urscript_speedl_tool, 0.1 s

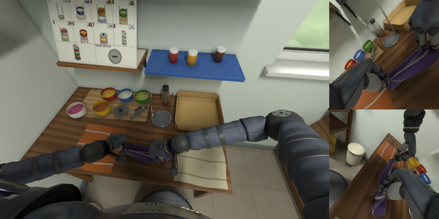R -37 657 204, 1 100 -1, -98 1 19, 0, tips 15 43 125, 21 55 127, 3 52 126, -13 47 122, -28 49 110. L -211 648 255, -1 100 0, -32 0 -95, 0, tips 15 -37 125, 22 -51 126, 4 -49 125, -12 -47 122, -27 -49 109. Base. Head 8 52. Camera 751, 0 79 62, 100 0 0

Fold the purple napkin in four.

speedl(in_tool([-0.083, 0.003, -0.092, 0.00, 0.00, 0.00]), a=5) # right
rq_move(255) # right
set_thumb([0.000, 0.000, 0.000]) # right
set_index([0.000, 0.000, 0.000]) # right
set_middle([0.000, 0.000, 0.000]) # right
set_ring([0.000, 0.000, 0.000]) # right
set_little([0.000, 0.000, 0.000]) # right
speedl(in_tool([-0.011, -0.058, -0.084, 0.00, 0.00, 0.00]), a=5) # left
rq_move(254) # left
set_thumb([0.000, 0.000, 0.000]) # left
set_index([0.000, 0.000, 0.000]) # left
set_middle([0.000, 0.000, 0.000]) # left
set_ring([0.000, 0.000, 0.000]) # left
set_little([0.000, 0.000, 0.000]) # left
set_base([0.000, 0.000, 0.00])
set_head([0.00, 0.00])
